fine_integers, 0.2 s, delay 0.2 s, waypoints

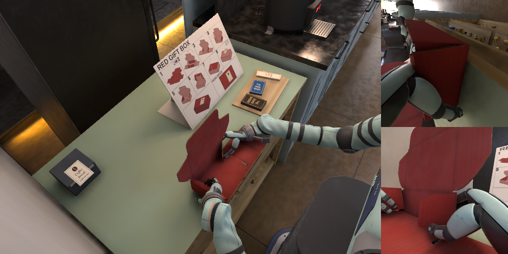R 519 -57 17, 6 86 -50, 82 24 52, 27, tips 19 21 104, 18 61 105, 4 61 105. L 483 110 23, 69 5 -72, -1 100 6, 53, tips 13 -8 105, 18 -77 105, 3 -71 105. Base. Camera 237 406 853, 42 -47 -78, -80 -60 -7
51880,-5695,1710,-11529,-21204,-12677,2688,1934,2142,10363,1761,6104,10545,372,6074,10512,48315,11028,2310,202,23778,780,5307,1262,-842,10481,1796,-7673,10522,346,-7146,10497,0,0,0

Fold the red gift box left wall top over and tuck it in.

52063,-5700,1489,-11557,-21213,-12617,3243,1233,1533,10443,1766,5884,10495,371,5912,10417,48624,11163,1040,246,23209,704,5256,1270,-847,10488,1796,-7473,10522,344,-7134,10567,-8,-61,0
